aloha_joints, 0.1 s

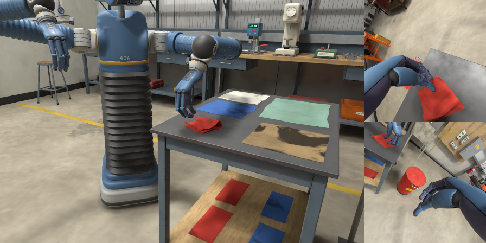R joints 120 57 -99 110 -97 63 -145, 745 -254 1010, 0 0 -100, 93 38 0, 30, tips 15 19 144, 23 64 142, 6 64 142, -10 65 138. L joints 96 36 -84 77 96 -72 -27, 889 188 857, -6 22 -97, -40 89 22, 15, tips 15 -27 144, 23 -56 143, 6 -57 142, -11 -58 137. Torso joints 237. Camera 1753 -79 1141, -91 25 -34, 26 97 2
[1.679, 0.625, -1.460, 1.341, 1.673, -1.250, -0.470, 0.13, 0.015, -0.027, 0.144, 0.023, -0.056, 0.143, 0.006, -0.057, 0.142, -0.011, -0.058, 0.137, 2.091, 0.992, -1.723, 1.922, -1.685, 1.101, -2.530, 0.26, 0.015, 0.019, 0.144, 0.023, 0.064, 0.142, 0.006, 0.064, 0.142, -0.010, 0.065, 0.138, 0.237]

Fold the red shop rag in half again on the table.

[1.679, 0.659, -1.473, 1.418, 1.568, -1.163, -0.276, 0.09, 0.015, -0.029, 0.144, 0.023, -0.053, 0.142, 0.006, -0.056, 0.142, -0.011, -0.054, 0.137, 2.091, 0.992, -1.723, 1.922, -1.685, 1.102, -2.530, 0.26, 0.015, 0.019, 0.144, 0.023, 0.064, 0.142, 0.006, 0.064, 0.142, -0.010, 0.065, 0.138, 0.237]
